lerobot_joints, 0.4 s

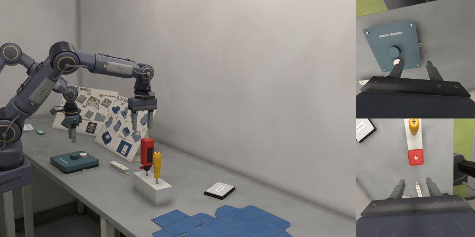R joints 40 25 14 67 -24 80 -91, 449 -525 261, 0 0 -100, -91 41 1, 58. L joints -34 57 -4 81 -17 54 14, 481 -62 113, 0 0 -100, 49 87 0, 60. Torso joints 587. Base. Camera -678 -1422 651, 82 52 -24, 55 -84 4
{"right_j1.pos": 40.1, "right_j2.pos": 25.3, "right_j3.pos": 14.0, "right_j4.pos": 67.2, "right_j5.pos": -24.0, "right_j6.pos": 79.5, "right_j7.pos": -91.0, "right_grip.pos": 53, "left_j1.pos": -34.3, "left_j2.pos": 56.8, "left_j3.pos": -3.6, "left_j4.pos": 80.6, "left_j5.pos": -17.0, "left_j6.pos": 54.5, "left_j7.pos": 14.3, "left_grip.pos": 55, "t1.pos": 587.5, "forward.pos": 0.0, "left.pos": 0.0, "turn_left.pos": 0.0}

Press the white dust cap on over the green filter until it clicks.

{"right_j1.pos": 40.1, "right_j2.pos": 25.3, "right_j3.pos": 14.0, "right_j4.pos": 67.1, "right_j5.pos": -24.0, "right_j6.pos": 79.5, "right_j7.pos": -91.0, "right_grip.pos": 53, "left_j1.pos": -26.9, "left_j2.pos": 45.7, "left_j3.pos": -5.0, "left_j4.pos": 90.5, "left_j5.pos": -18.5, "left_j6.pos": 53.4, "left_j7.pos": 6.5, "left_grip.pos": 55, "t1.pos": 587.5, "forward.pos": 0.0, "left.pos": 0.1, "turn_left.pos": 0.0}
